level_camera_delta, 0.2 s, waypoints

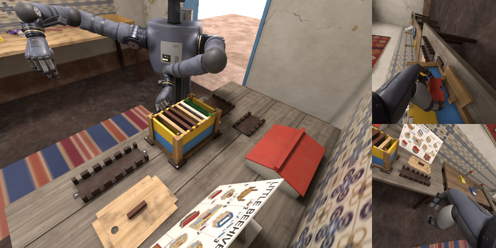R -524 338 650, 0 100 0, 39 0 -92, 22, tips 15 29 124, 24 65 126, 6 66 126, -10 40 66, -21 39 60. L -68 558 684, 44 77 -46, 72 1 70, 46, tips 15 -4 124, 15 -86 125, 6 -45 63, -10 -43 56, -22 -42 50. Base. Camera 635, 3 67 74, 100 -4 0

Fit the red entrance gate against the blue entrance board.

R500500500500500500499t500499500i500500500m500500500r500500500l501500500 L500500500500500500485t501479499i502519498m500500500r500500501l500500500 B500500500
